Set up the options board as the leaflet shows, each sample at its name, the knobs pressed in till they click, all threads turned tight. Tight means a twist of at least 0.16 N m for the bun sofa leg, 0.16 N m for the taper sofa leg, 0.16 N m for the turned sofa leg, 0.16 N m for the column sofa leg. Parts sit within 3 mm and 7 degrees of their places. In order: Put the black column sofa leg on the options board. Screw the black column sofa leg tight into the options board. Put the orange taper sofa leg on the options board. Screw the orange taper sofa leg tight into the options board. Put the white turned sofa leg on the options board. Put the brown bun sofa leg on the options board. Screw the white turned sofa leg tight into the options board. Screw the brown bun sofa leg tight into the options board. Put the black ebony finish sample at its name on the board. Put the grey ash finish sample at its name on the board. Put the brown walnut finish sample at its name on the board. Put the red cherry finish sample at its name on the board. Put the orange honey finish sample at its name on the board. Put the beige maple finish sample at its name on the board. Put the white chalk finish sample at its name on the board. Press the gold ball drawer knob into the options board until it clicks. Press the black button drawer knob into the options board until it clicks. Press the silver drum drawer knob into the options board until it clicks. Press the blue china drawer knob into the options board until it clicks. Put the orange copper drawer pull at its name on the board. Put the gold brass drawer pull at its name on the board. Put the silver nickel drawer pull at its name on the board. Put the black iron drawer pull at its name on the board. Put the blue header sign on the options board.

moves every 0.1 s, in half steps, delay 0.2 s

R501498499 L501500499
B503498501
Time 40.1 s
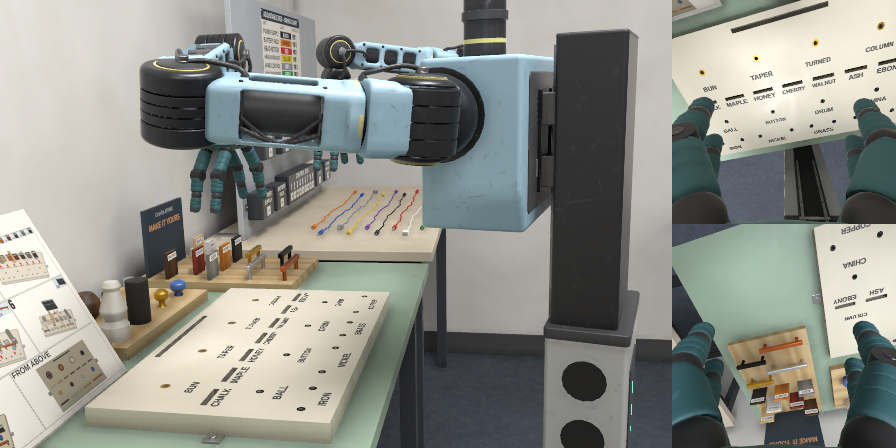C511 R499538617500600500457500410112t519434631i519566631m481566631r481434631e573495634 L455542528500600500543500590112t519566631i519434631m481434631r481566631e456502453

B511491503
B523483506
B534475508
L496502510 B542469510
B547465512
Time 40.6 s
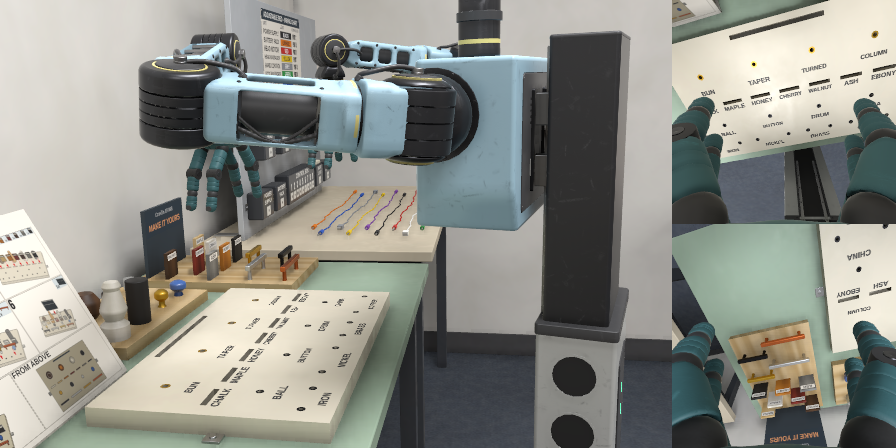C511 R493537624500600500458500409112t519434631i519566631m481566631r481434631e566494643 L450542535500600500542500591112t519566631i519434631m481434631r481566631e452503461

B549464512
B548464512
B545467511
B538472510
B529479507
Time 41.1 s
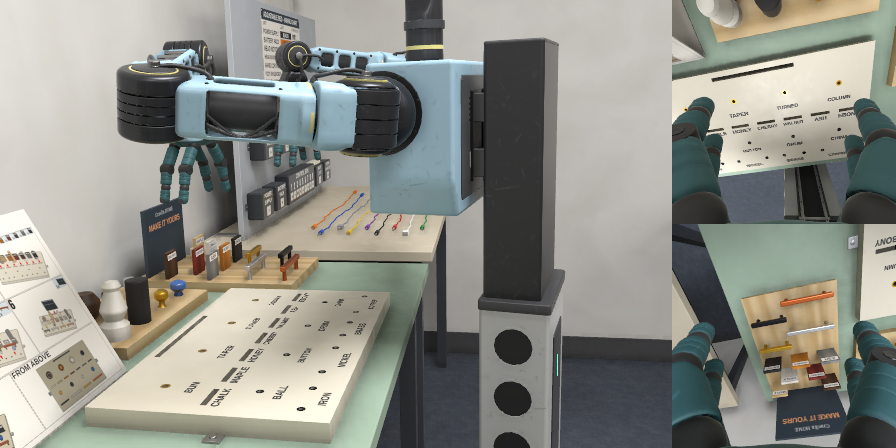C511 R472538650500600500462500407112t519434631i519566631m481566631r481434631e545495671 L434542559500600500538500593112t519566631i519434631m481434631r481566631e439502483

B518486505
hold
hold
R506496492
hold
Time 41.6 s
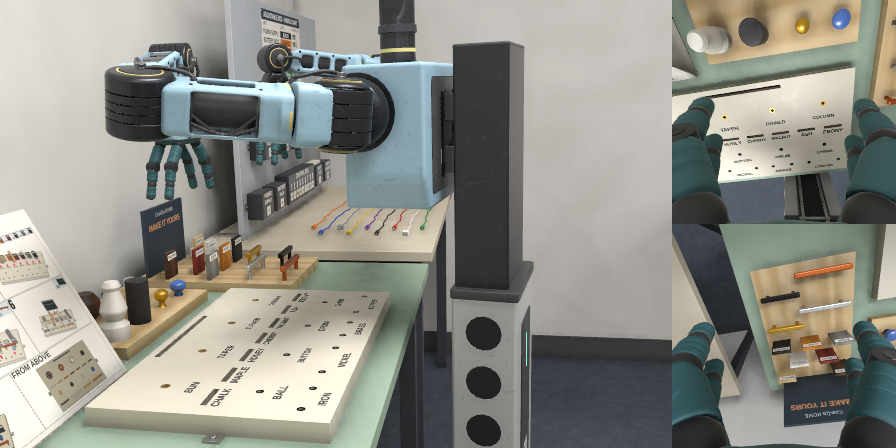C511 R466538657500600500464500407112t519434631i519566631m481566631r481434631e538494680 L429542565500600500536500593112t519566631i519434631m481434631r481566631e435502490

hold
hold
hold
hold
hold
